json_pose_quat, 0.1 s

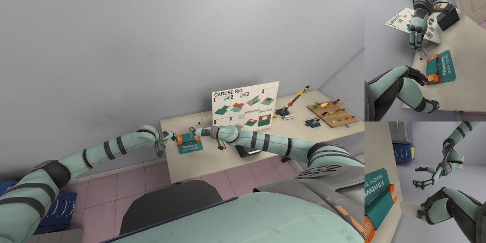R 418 -177 125, 75 19 -63, 3 95 32, 0, tips 13 33 104, 19 40 105, 4 41 105. L 393 -34 90, 0 1 -100, -54 84 1, 48, tips 13 -9 104, 18 -69 105, 4 -70 105. Base. Head -15 51. Camera 81 -21 681, 58 -16 -80, -26 -97 1
{"right": {"position": [0.418, -0.177, 0.125], "rotation": [0.403, 0.081, 0.900, 0.143], "gripper": 0.000, "thumb": [0.013, 0.033, 0.104], "index": [0.019, 0.040, 0.105], "middle": [0.004, 0.041, 0.105]}, "left": {"position": [0.393, -0.034, 0.090], "rotation": [0.004, -0.280, 0.960, 0.005], "gripper": 0.048, "thumb": [0.013, -0.009, 0.104], "index": [0.018, -0.069, 0.105], "middle": [0.004, -0.070, 0.105]}, "base": [0.000, 0.000, 0.000], "head": [-0.260, 0.891]}

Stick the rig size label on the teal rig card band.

{"right": {"position": [0.430, -0.160, 0.118], "rotation": [0.391, 0.040, 0.907, 0.153], "thumb": [0.016, 0.048, 0.098], "index": [0.017, 0.031, 0.101], "middle": [0.004, 0.036, 0.102]}, "left": {"position": [0.393, -0.035, 0.090], "thumb": [0.013, -0.009, 0.105]}}
